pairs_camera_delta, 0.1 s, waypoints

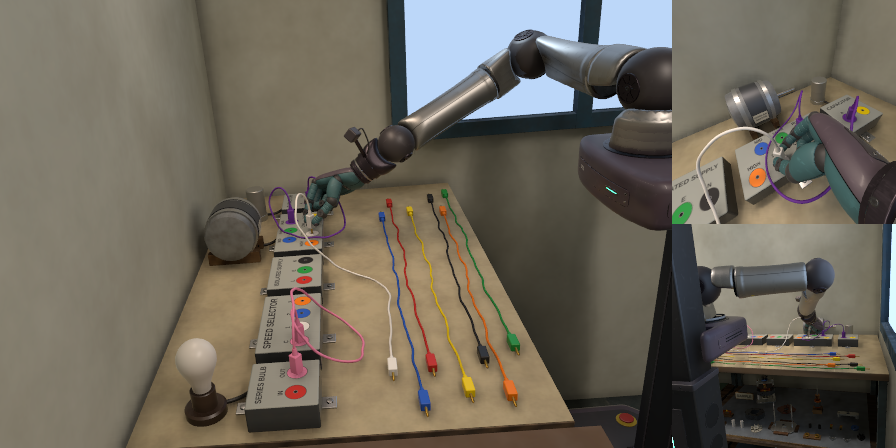R -50 -12 1303, -42 90 -15, -71 -22 67, 2, tips 15 35 124, 16 58 126, 6 45 63, -10 43 56, -22 42 51. Base. Camera 580, -8 -91 -40

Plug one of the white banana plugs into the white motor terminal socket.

position x=+0 y=+5 z=+1 rotation rx=+3.2 ry=+1.2 rz=-3.3 grip=-2 thumb thumb_x=+2 thumb_y=+16 thumb_z=-6 index index_x=+3 index_y=-16 index_z=-6 middle middle_x=+0 middle_y=+0 middle_z=+0 ring ring_x=+1 ring_y=-2 ring_z=+1 little little_x=+1 little_y=-1 little_z=+1 | base forward=-1 left=+0 turn_left=+0.0
